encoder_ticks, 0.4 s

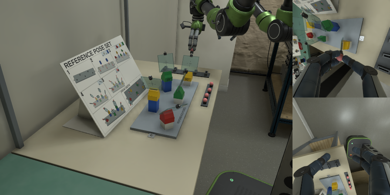R joints 41 -4 120 30 -90 142, 397 -413 181, -4 10 -99, -99 -10 3, 54, tips 0 -36 145, 12 35 146, -12 35 146. L joints -45 29 74 1 -101 150, 459 -96 181, -15 59 -79, 21 -77 -61, 5, tips 0 11 143, 12 -11 145, -12 -12 145. Torso joints 769. Base. Camera -49 1041 550, 51 -72 -47, -82 -57 0
2511,1999,3409,2389,1024,3668,54,0,-36,145,12,35,146,-12,35,146,1540,2379,2890,2061,904,3752,5,0,11,143,12,-11,145,-12,-12,145,769,0,0,2048

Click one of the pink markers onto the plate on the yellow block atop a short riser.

2512,1999,3409,2390,1023,3668,55,0,-36,145,12,35,146,-12,35,146,1538,2386,2886,2061,901,3754,0,0,-13,129,12,10,135,-12,11,133,769,0,0,2048
